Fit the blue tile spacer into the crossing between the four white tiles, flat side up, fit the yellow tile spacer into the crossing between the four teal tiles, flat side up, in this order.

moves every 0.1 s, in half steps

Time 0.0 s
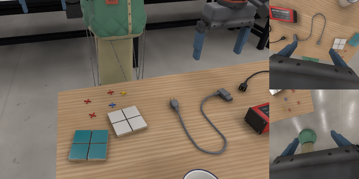C539 R429561427500600500403500475110e322493494 L556571372500600500403500475110e621532480

R501496503 L501498503
R501496503 L492500505500496500500
L478506509499492502475
L459512512499488502500
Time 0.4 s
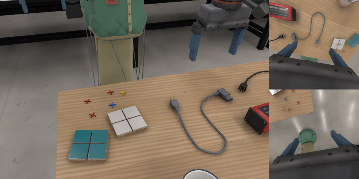C539 R429561427500600500403500475110e322493494 L553573373500600500404500471102e621532479

L442520517500484500460
L425530519500482500468e468508471
L411538522500482500464e465510469
L408538523500482500500e460514465
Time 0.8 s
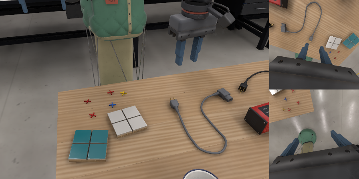C539 R429561427500600500403500475110e322493494 L535580376500600500409500458034e616533475

L408542523500482500500e458518465
L408544523500482500500e456518464
L408548523499482502500e453522461
L412548522499482502500e454524463
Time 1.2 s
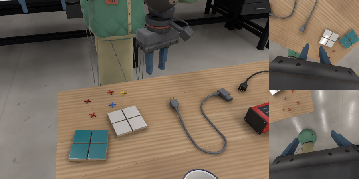C539 R429561427500600500403500475110e322492494 L515591381500600500416500446034e608535469

L410552524499482502500e448524461
L412556522500482500500
L415560521500482500500
L422566520500482500500
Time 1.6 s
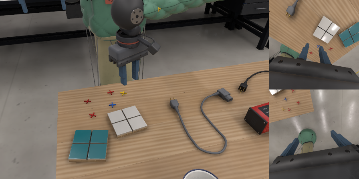C539 R429561427500600500403500475110e322492494 L496604385500600500424501435034e598539462

L429570518499482502500e450534468
L440570516499482502500
L454566515499482502500
L470556510500482500500
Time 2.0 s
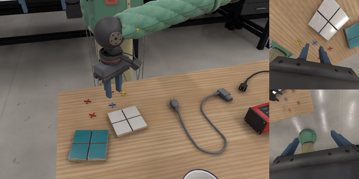C539 R429561427500600500403500475110e322492494 L484620388500600500434500425034e590546457

L485546507500484500500
L494532504497490501500
L499520504497494501500
L501508503500496500500
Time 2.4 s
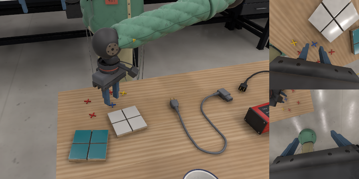C539 R429561427500600500403500475110e322492494 L482626388500600500440500420034e588550455

hold
hold
hold
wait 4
L503494503
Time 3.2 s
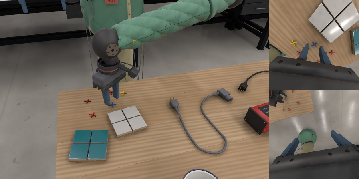C539 R429561427500600500403500475110e322492494 L482626388500600500440500420034e588550455

hold
hold
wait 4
L501506503
L499516502e488512493
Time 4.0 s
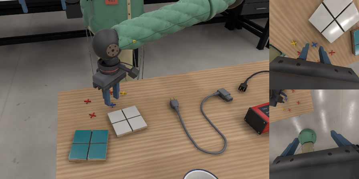C539 R429561427500600500403500475110e322492494 L483628388500600500440500420034e588551455

L499518502500498500500
L499514502
L501510503
L501504503
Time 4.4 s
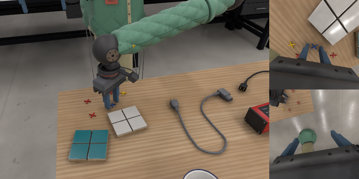C539 R429561427500600500403500475110e322492494 L482631388500600500441500420034e588552455

hold
hold
L501496503500500500479
hold
hold
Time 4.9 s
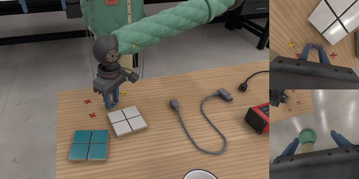C539 R429561427500600500403500475110e322492494 L482631388500600500440500420020e588552455

hold
hold
hold
L501498503500500500492
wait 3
L502484501500496500500
L505472498500492500500
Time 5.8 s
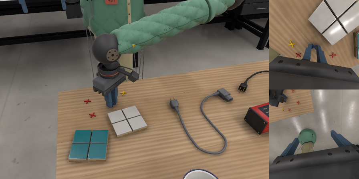C539 R429561427500600500403500475110e322492494 L483629388500600500442501418019e588552455

L512460485497490501500
L522456470497488501500
L535464453500486500500e489494496
L541478443500486500500e487500495
